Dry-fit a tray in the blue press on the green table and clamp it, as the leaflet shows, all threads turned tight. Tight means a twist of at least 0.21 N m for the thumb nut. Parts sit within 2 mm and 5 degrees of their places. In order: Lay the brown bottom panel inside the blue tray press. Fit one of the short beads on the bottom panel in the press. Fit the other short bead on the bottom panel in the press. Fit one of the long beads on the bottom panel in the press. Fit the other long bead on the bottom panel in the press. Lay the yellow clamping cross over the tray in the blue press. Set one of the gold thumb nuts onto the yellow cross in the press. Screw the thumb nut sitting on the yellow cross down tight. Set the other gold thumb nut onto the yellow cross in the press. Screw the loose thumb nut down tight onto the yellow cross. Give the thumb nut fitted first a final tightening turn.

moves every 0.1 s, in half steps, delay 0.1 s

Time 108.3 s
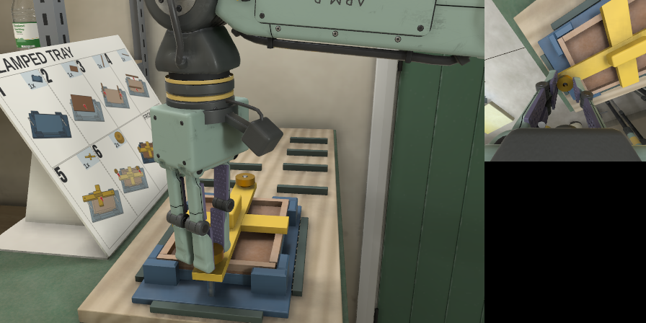C519 R493561356500600500563500578027e579510328

R502502499500550500500
R502502501500600500500
R502502499500622500500
R502502499500624500500
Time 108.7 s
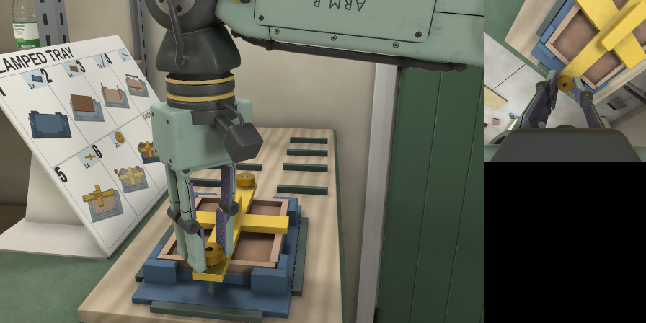C519 R493561356500600500590500543027e578512328

R502502499500624500500
R502502499500624500500
R502502499500626500500
R501502498500624500500
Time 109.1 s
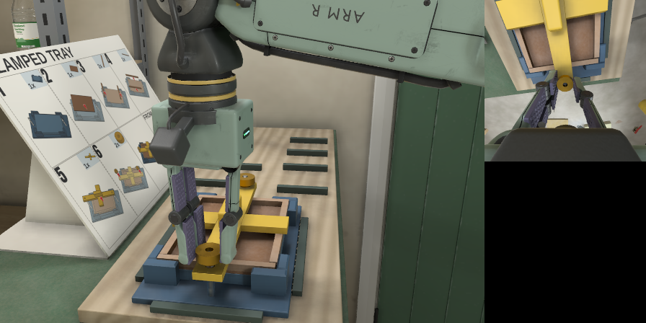C519 R494561356500600500591500458027e577516326

R501502498500628500500
R501502498500624500500
R501502498500624500500
R501502498500626500500
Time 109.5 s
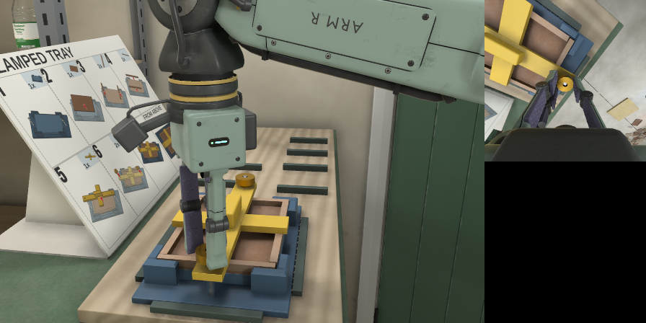C519 R494561356500600500523500403027e577520326

R499502498500624500500e502500499
R499502498500622500500
R499502498500626500500
R498502499500624500500
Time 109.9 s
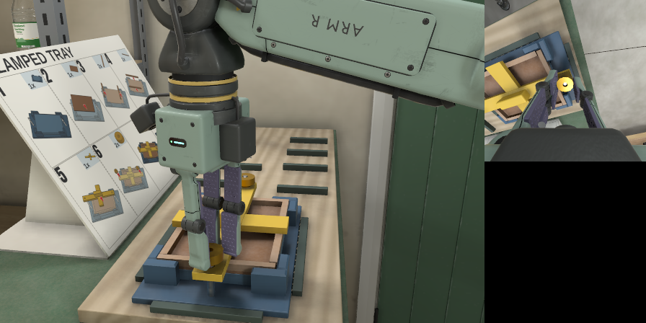C519 R494561356500600500440500420027e576521325

R498502499500626500500e504490501
R498502499500626500500
R498502499500628500500
R500502500500626500500
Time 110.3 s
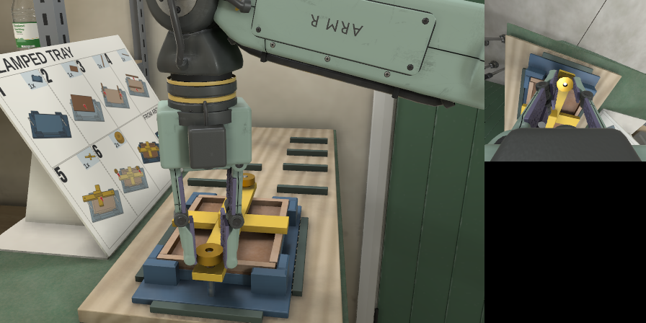C519 R493561355500600500400500508027e576521325

R499502502500626500500e499496502
R499502502500626500500e501488502
R499502502500624500500
R501502502500624500500
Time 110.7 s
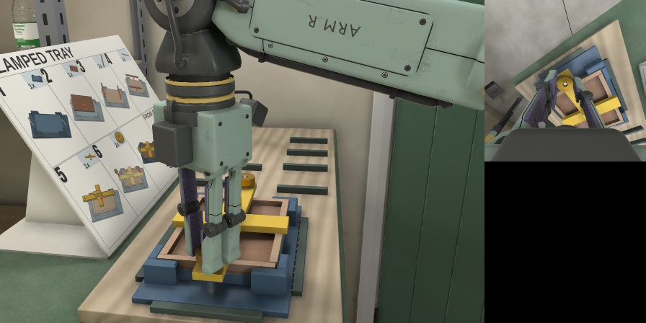C519 R493561356500600500444500583027e576521326

R501502502500626500500
R502502501500616500500
R502502501500576500500
hold
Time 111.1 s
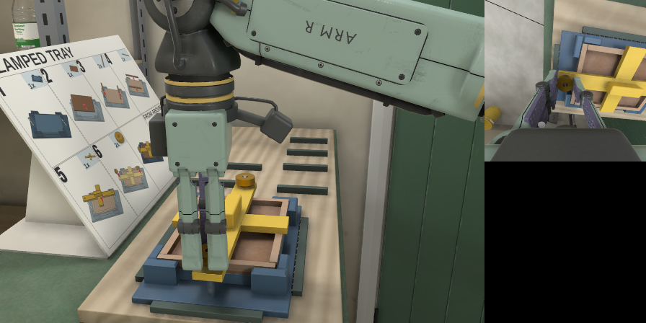C519 R493561356500600500512500599027e575523325

R502502501500506500500
hold
R502502499500500500510
R502502499500498500508
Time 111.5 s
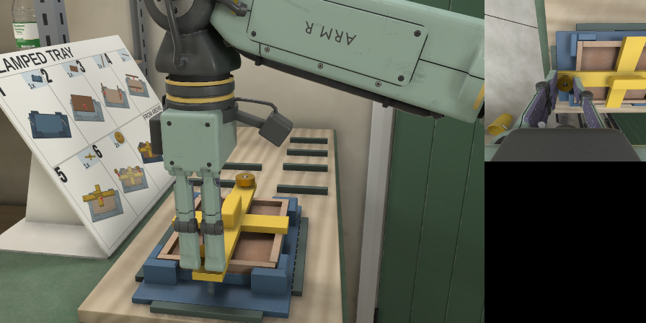C519 R493561356500600500519500598027e575524325

hold
hold
R499498502500492500500
R500500500500450500500
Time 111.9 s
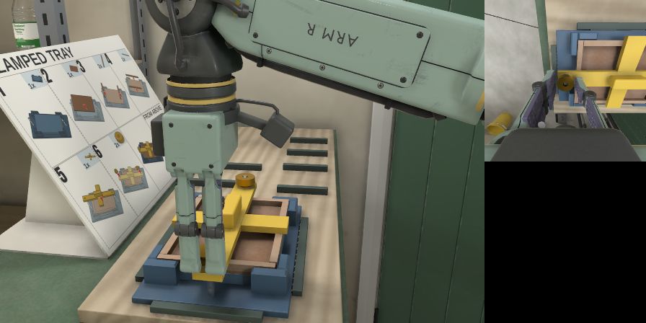C519 R493562356500600500518500598035e575524325

R502500501500404500500
R502500499500380500500
R500498500500376500500
R500498500500374500500
